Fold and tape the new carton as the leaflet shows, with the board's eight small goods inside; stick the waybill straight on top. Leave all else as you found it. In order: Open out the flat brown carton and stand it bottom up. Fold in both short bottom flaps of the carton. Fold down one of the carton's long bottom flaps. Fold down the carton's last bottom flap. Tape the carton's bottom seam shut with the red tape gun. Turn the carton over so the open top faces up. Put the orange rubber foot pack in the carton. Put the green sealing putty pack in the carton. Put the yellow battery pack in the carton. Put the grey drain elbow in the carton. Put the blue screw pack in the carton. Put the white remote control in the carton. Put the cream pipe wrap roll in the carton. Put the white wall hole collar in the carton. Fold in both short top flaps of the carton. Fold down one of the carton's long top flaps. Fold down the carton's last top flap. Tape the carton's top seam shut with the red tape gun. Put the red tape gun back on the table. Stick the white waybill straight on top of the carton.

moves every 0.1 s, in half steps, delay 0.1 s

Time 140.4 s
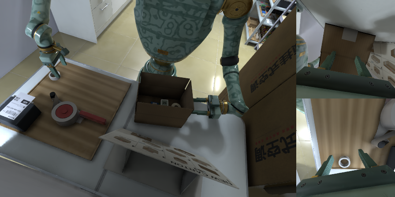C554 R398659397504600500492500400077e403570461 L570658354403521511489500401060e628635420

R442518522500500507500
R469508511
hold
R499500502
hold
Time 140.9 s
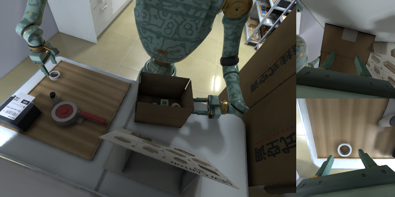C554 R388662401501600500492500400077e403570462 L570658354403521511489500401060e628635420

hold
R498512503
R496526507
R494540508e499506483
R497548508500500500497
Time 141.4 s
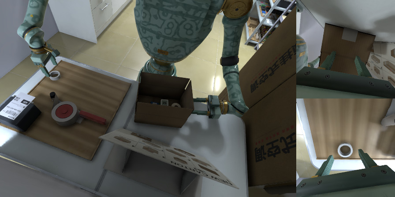C554 R387667402501600500492500400077e403571460 L570658354403521511489500401060e628635420

R498544503
R499538502499500502497
R500528500
R500518500500500500497
R500508500
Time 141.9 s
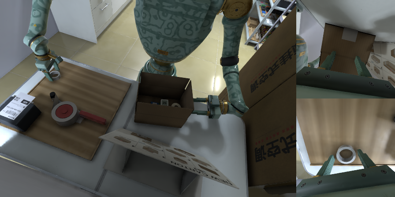C554 R387677402500600500492500400069e403574456 L570658354403521511489500401060e628635420

R500504500500500500497
hold
R500500500500500500497
hold
R502500501500500500497
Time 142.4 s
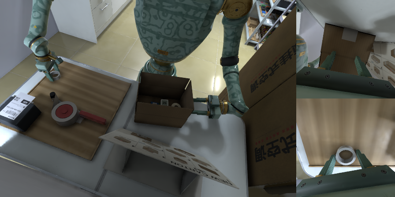C554 R387677402500600500492500400063e403575455 L570658354403521511489500401060e628635420

hold
R499498502500500500497
R499498502
R500498500500500500497
hold
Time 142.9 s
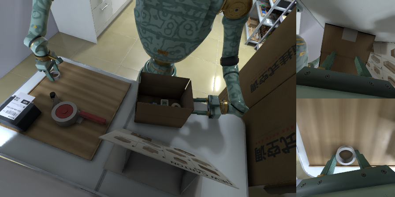C554 R387677402500600500492500400055e403575455 L570658354403521511489500401060e628635420

R500500500500500500497
hold
hold
R502486501
R502472501
R503448499
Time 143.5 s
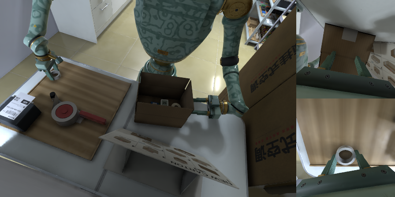C554 R387675403500600500492500400055e403574457 L570658354403521511489500401060e628635420

R509430497
R532424488
R561430476
R595438462
R620448452
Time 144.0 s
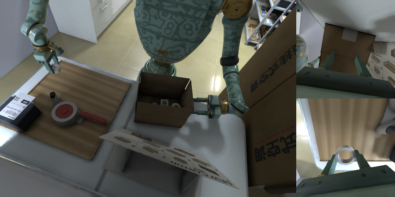C554 R399657398500600500492500400055e403568463 L570658354403521511489500401060e628635420

R632452448
R635454448e500492442
R633454447e504490426
R632452446e509488410
R632454448e516492403
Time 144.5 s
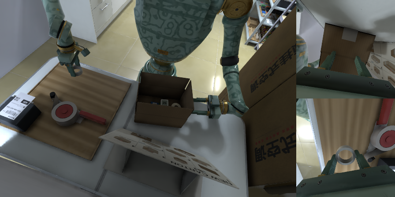C554 R434644384500600500492500400055e403566446 L570658354403521511489500401060e628635420

R632452448
R633452447
R632452446
R632452446500500500500
R632454448
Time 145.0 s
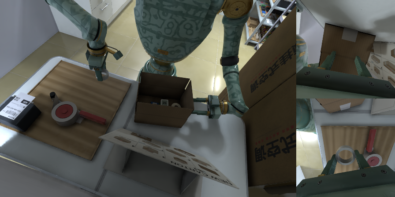C554 R469632370500600500492500400055e414564417 L570658354403521511489500401060e628635420

R635460455
R636468461
R641478468
R644490478
R642502484
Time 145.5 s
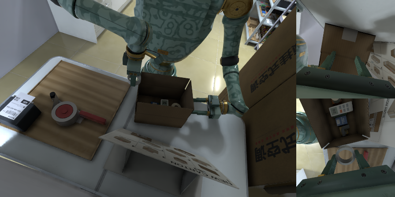C554 R505625361500600500492500400055e440562392 L570658354403521511489500401060e628635420

R630516488
R595548491
R557582494
R522610495
R503624499
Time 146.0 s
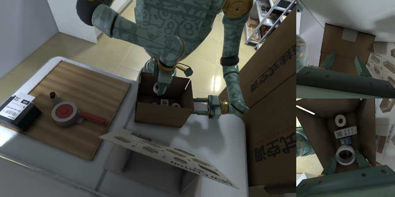C554 R528643359500600501492501400055e460572383 L570658354403521511489500401060e628635420

R494624501
R493614500e509576515
R493596500
R492578502
R493554500
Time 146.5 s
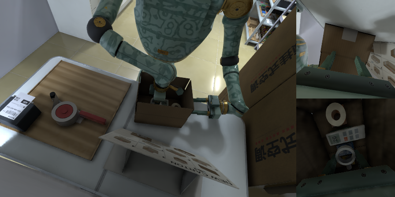C554 R527667359500600501492501400055e463589387 L570658354403521511489500401060e628635420

R496532499
R497514501
R499504502
hold
hold
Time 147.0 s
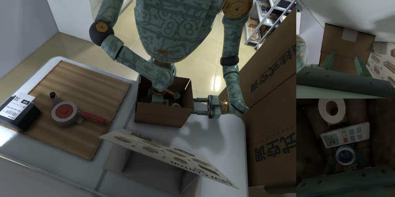C554 R527671360500600500492500400055e464592388 L570658354403521511489500401060e628635420

R500500500499500502513
hold
R499498502500500500500
R499498502
R500494500
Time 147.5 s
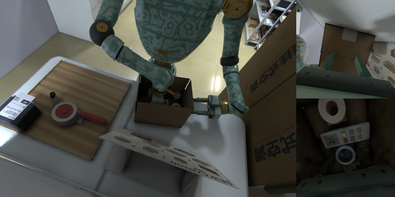C554 R527671360500600500492500400068e464591387 L570658354403521511489500401060e628635420

R500484500
R500464500
R497442501
R489420502
R476400503
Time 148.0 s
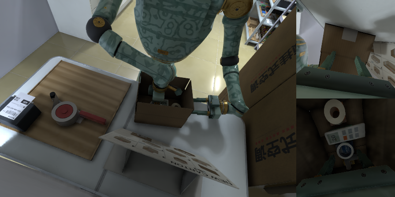C554 R526660359500600500492500400068e460584386 L570658354403521511489500401060e628635420

R463388505
R458384506e449430505
R455394506503510499500e449442512
R452410507505528496500
R455434506504544493497
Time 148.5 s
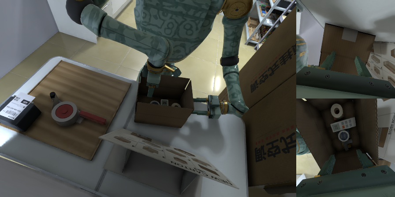C554 R515632360501600500483501401068e447568388 L570658354403521511489500401060e628635420

R462462506504552493500
R468482505504558493500
R469492503506566492500
R469494503507572490497
R466496504507576490500
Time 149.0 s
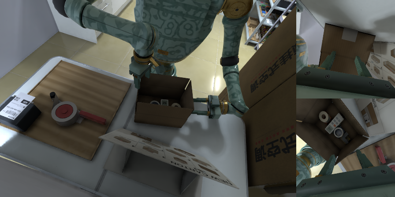C554 R505627361510599502434508426062e436570395 L570658354403521511489500401060e628635420

R467498502504572491500
R472498503504564491500
R479498503504548493500
R486498503502532497500
R493498500501516498500
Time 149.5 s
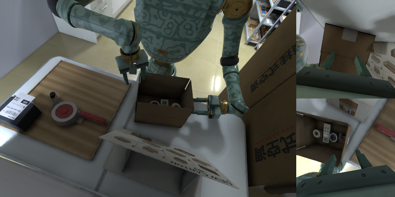C554 R499626362517599499407516468062e428576402 L570658354403521511489500401060e628635420

R497500501500506500500
hold
R502500501500500500500
hold
R499498502
R496498502 L497500501 B500500501
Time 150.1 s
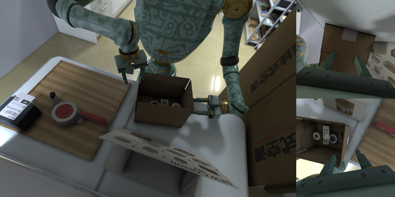C554 R498626362517598499406516471062e428576402 L570658354403521511489500401060e628635420

R493498503500502500500 L494500498500502500500 B500500503
R492500504 L491498499 B500500506
R491500506500502500500 L489498498500502500500 B500500507
R490500508500504500500 L487500498500504500500 B500500509
R486498507 L485500497500506500500 B500500510
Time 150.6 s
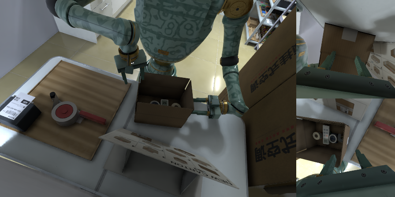C554 R498626362517598499406516471062e427576401 L570658354403521511489501401060e628635420

R483500508500504500500 L483498496 B500500512
R482498510500506500500 L481498497500504500500 B500500513
R481500511500506500500 L476500496500506500500 B500500515
R479498510500506500500 L476500493500508500500 B500500517
R476500511500508500500 L473500494500508500500 B499500518
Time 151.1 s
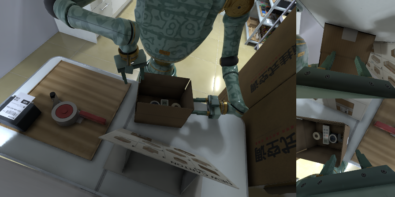C554 R498626362518598499406516470062e426576399 L570658354403521512488501401060e628636419

R474498514500508500500 L473498494500508500500 B499500519
R473498516500508500500 L470498495500508500500 B500500520
R473500516500508500500 L468498493498508499500 B500500521
R470502513502510501500 L467500492500508500500 B500500522
R467500517502510501500 L466498494500508500500 B500500523
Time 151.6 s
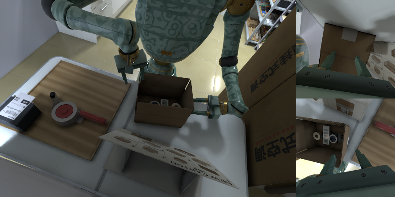C554 R498626362517598499406516471062e425576397 L570658354403521512488501401060e627636420

R469498518500508500500 L466498494500510500500 B500500523
R469500518500508500500 L464500493500510500500 B500500524
R466498518500510500500 L463498490500510500500 B500500525
R465498517500510500500 L462498492498510499500 B499500525
R466500518500510500500 L464498493498510499500 B499500525
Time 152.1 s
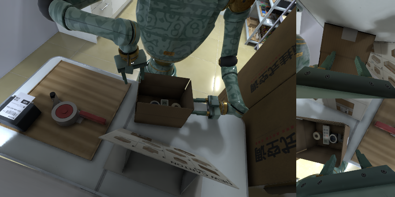C554 R498626362517598499406516471062e423575395 L570658354403521512488500401060e626636419

R466500518500510500500 L464500493500510500500e472500474 B500500525
R467500517500510500500 L462500492500510500500 B500500525
R466500516500510500500 L462500492500508500500 B500500525
R466498518500510500500 L464498493500510500500 B500500525
R469498518500510500500 L464498493500510500500 B500500524
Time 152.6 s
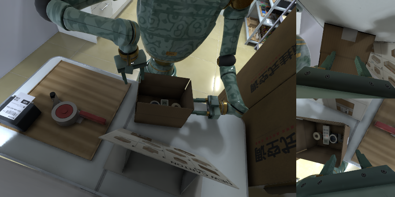C554 R498626362518598498406516471062e422574393 L570658354403521512488500401060e624636419

R468500515502510501500 L465498491500508500500 B499500524
R468500515502510501500 L466498494500508500500 B499500523
R470498516500508500500 L468498493498510499500 B500500522
R473500516500508500500 L468500493498508499500 B500500521
R474500514500508500500 L469500492500508500500 B500500520
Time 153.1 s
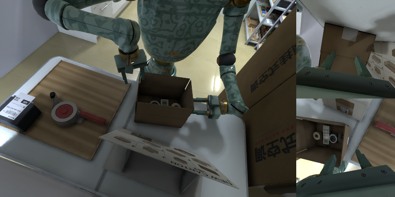C554 R498626362517598499406516471062e422573391 L570658354403521512488500401060e622634419

R474500514500508500500 L472500496500508500500 B500500519
R475498512500508500500 L474496495500506500500 B500500518
R478500512500506500500 L476498496501506498500 B500500517
R481498511500506500500 L479500496500506500500 B500500515
R482498510500506500500 L479500496500506500500 B500500513
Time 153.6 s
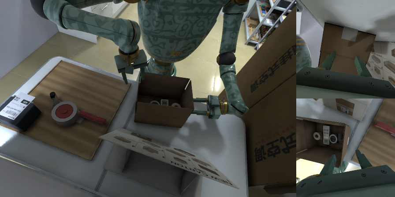C554 R498626362518598498406516471062e421571390 L570658354403521512488501401060e622632419

R483500508 L482498495 B500500512
R486500507500504500500 L485498497498504499500 B500500511
R488500507 L488500500 B499500509
R491498506500502500500 L489500498500502500500 B499500507
R494498506500502500500 L492498497500502500500 B500500505
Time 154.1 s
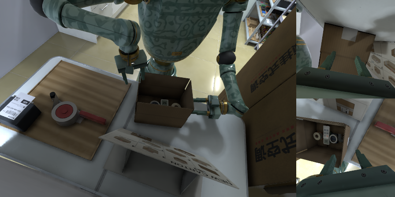C554 R498626362518598498406516471062e421570390 L570658354403521511489500401060e621631419

R495500504 L496498499500502500500 B500500503
hold
L499500502
hold
hold
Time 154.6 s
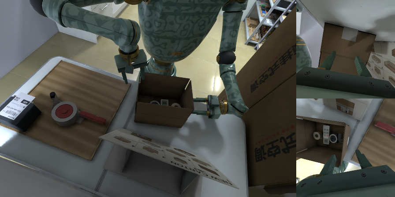C554 R498626362518598498406516471062e421569391 L570658354403521511488500401060e621631419

hold
hold
R499500502505506496500 L502492501503496495500
R496500502513514492500 L504482501508490491503
R489502505524526485500 L509466501514480483500
R487502506535536475503 L512454503519472474506
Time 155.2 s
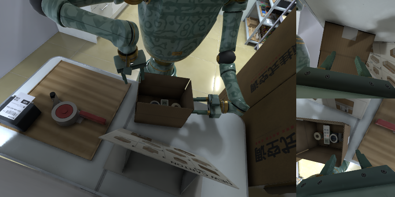C554 R498626362521598504405522478062e420569393 L571656354404525508494505400063e623633423

R484502506544546469500 L517438504525464469500
R481502504549554465503 L519430503530458465503
R482502502552556465500 L516428505533454462500e549490516
R484502502552554465500 L508432510534452460509e545480494
R490504501549552465500 L493444517534454460500e539472473
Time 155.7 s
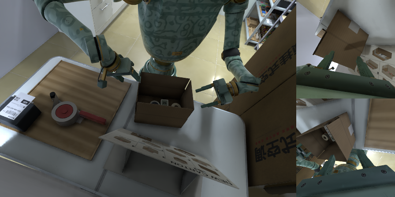C554 R493627363554580525418545535068e416566403 L575639355419556485534525410078e635632430

R493508500548552467506 L480456523533456462509e530464450
R498518499552554465500 L464466529533456462500e516458429
R503528499557560461503 L454474534534454460510e500448409
R513540499557562461500 L451482535534454460500e485436396
R519548500553558463503 L452490529533456462503
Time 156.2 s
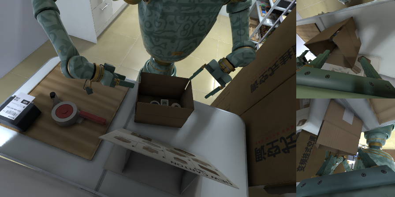C554 R492633363587544519464534587077e415568405 L567630362453586478577527442097e638619411

R522548500548552467500 L457510517534454460500
R517544499540544472500 L463528505534452460500
R512530500529530481500 L474542492530458465500
R509518501518518488500 L484546485524466470500
R506506502508510496500 L492536487518476481500e457484479
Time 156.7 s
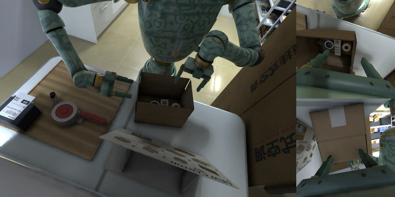C554 R496643363598519495505502600080e417575402 L557636363492599493598507482100e625601390

L494522491510486488500
R500498500 L497510498505494496500
L498502499500498500500
hold
hold
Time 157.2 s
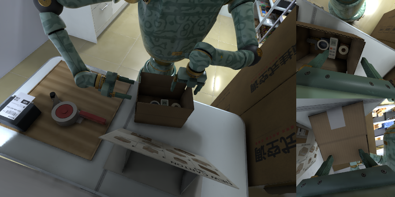C554 R497644363598518492508500600080e417575402 L556640361500600500600500492100e621601388

hold
hold
R516502501 L489498495
R532504499500498500500 L478496490500498500500
R535502497 L473494494
R533500498501500503500 L471496500
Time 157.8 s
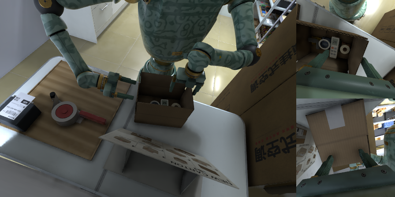C554 R501645363598518493507500600080e418577400 L553640360500600500600500493100e618600387

R534502499499500504500 L466500504
R537506498499500504500 L459504504
R540514498501500506500 L453512505e455512504
R540522498501500506500 L451520506e451520509
R535526497499500504500 L453530505e455524514
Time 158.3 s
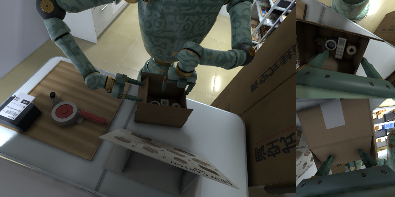C554 R509647362597522493507500600080e420581397 L544641361501600500600499493100e607601387

R530530498500500507500 L459538504e460524517
R520530499501500520500 L468544505e468528520
R512526500502500533500 L476544503e477528521
R503518502502500540500 L486538503
R499510502504500541500 L493528503
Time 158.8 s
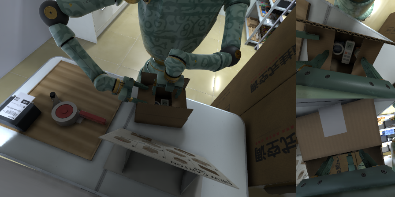C554 R515653362592538494506499600080e421580394 L535651361501600500600499493100e599607391

R497506501502500540500 L496524502
R500504500502502537500 L499516502
R501502498503502535500 L499510502
R499500497503502528500e522450452 L500506500
R497500498501500517500
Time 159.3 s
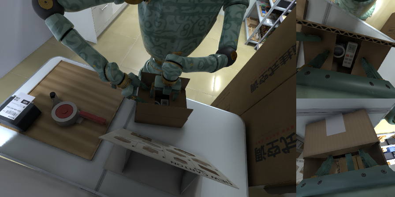C554 R515654362575566495507500600080e424569386 L535656361501600500600499493100e599608392

R497502501
hold
hold
R498490499499500497460
R495474497499500494460
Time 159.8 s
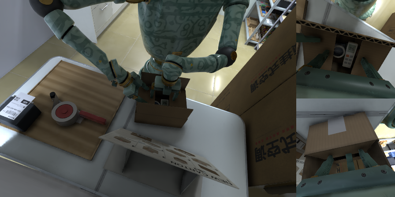C554 R515654362572570495507500600078e424567385 L535656361500600500600500493100e599608392

R490448493499500490460e468506556
R487424487500500488461e465504568
R488412471499500490500e475498553
R500410450499500490500
R514424425
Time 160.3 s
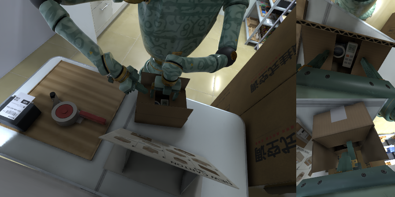C554 R512637357577564494507500600000e418567397 L535656361500600500600500493100e599609392

R523440410
R524464406
R521488411
R517516434498502499500
R515536462
